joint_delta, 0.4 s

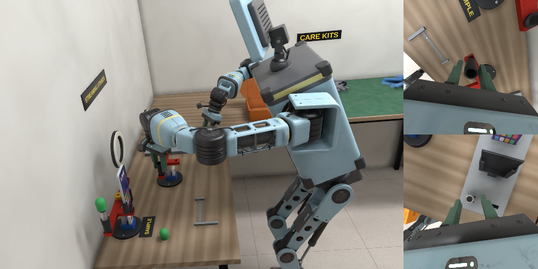R joints 75 77 -72 135 -124 58 -148, 408 -284 886, 40 22 -89, 50 -86 1, 44. L joints 115 25 -91 77 -88 90 -79, 579 139 978, 0 0 -100, 76 -65 0, 37. Torso joints 441. Base. Camera 342 1261 1703, 5 -88 -47, -100 -1 -9

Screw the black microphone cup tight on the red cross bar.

L500497501498496505995500 B500500500
